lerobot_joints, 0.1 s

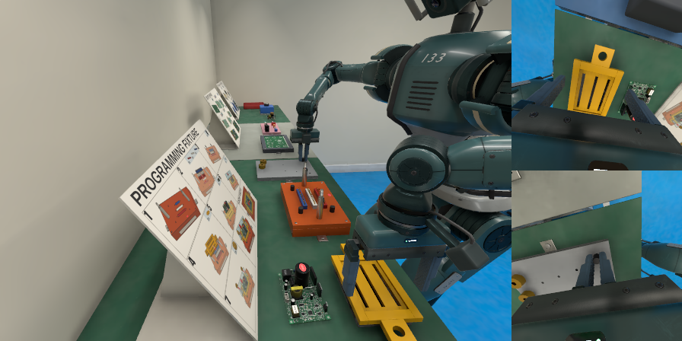R joints 95 75 -122 129 -107 69 -33, 315 -304 30, 0 0 -100, -100 0 0, 12. L joints 100 86 -116 124 -99 77 -49, 329 369 72, 0 0 -100, 100 2 0, 110. Torso joints 378. Base. Camera 540 643 400, -2 -91 -41, -100 4 -2
{"right_j1.pos": 95.5, "right_j2.pos": 75.4, "right_j3.pos": -121.9, "right_j4.pos": 129.1, "right_j5.pos": -106.5, "right_j6.pos": 68.7, "right_j7.pos": -33.4, "right_grip.pos": 11, "left_j1.pos": 100.3, "left_j2.pos": 86.0, "left_j3.pos": -115.9, "left_j4.pos": 124.4, "left_j5.pos": -98.6, "left_j6.pos": 76.8, "left_j7.pos": -49.4, "left_grip.pos": 100, "t1.pos": 378.2, "forward.pos": 0.0, "left.pos": 0.0, "turn_left.pos": 0.0}

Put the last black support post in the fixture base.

{"right_j1.pos": 97.7, "right_j2.pos": 76.7, "right_j3.pos": -120.0, "right_j4.pos": 130.9, "right_j5.pos": -103.9, "right_j6.pos": 71.9, "right_j7.pos": -34.0, "right_grip.pos": 0, "left_j1.pos": 100.3, "left_j2.pos": 86.0, "left_j3.pos": -115.9, "left_j4.pos": 124.4, "left_j5.pos": -98.7, "left_j6.pos": 76.8, "left_j7.pos": -49.4, "left_grip.pos": 100, "t1.pos": 378.3, "forward.pos": 0.0, "left.pos": 0.0, "turn_left.pos": 0.0}
